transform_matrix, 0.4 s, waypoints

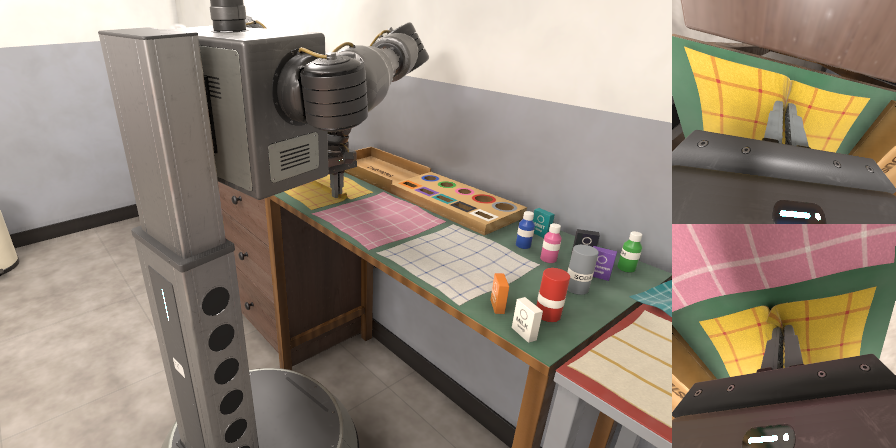R 410 89 13, 0 0 -100, -99 15 0, 4. L 442 255 13, 0 0 -100, 99 -15 0, 6. Base. Camera -485 -829 547, 62 64 -44, 71 -70 -2
right matrix: -0.150 -0.989 0.003 0.410 -0.989 0.150 0.004 0.089 -0.004 -0.003 -1.000 0.013; gripper: 0.004
left matrix: 0.148 0.989 0.003 0.442 0.989 -0.148 0.003 0.255 0.003 0.002 -1.000 0.013; gripper: 0.006
base: 0.000 0.000 0.000

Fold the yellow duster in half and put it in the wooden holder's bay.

right matrix: -0.150 -0.989 0.003 0.412 -0.989 0.150 0.004 0.088 -0.004 -0.002 -1.000 0.010; gripper: 0.007
left matrix: 0.147 0.989 0.002 0.442 0.989 -0.147 0.003 0.255 0.003 0.002 -1.000 0.010; gripper: 0.001
base: 0.000 0.000 -0.001
